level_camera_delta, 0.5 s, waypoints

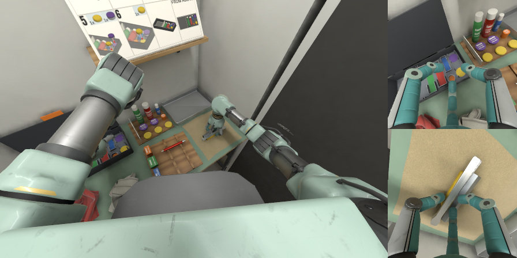R 126 694 466, 0 100 0, -54 0 84, 27, tips 0 -25 147, 17 11 145, -17 11 145. L -403 517 298, -27 65 71, 85 -20 50, 39, tips 0 28 147, 24 -14 146, -24 -14 146. Base. Head -5 55. Camera 1532, 0 82 57, 100 0 0

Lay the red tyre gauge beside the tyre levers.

R499492500500500500504t500501500i504501502m496501501 L500500500500500500500t500500500i500500500m501500500 B500500500
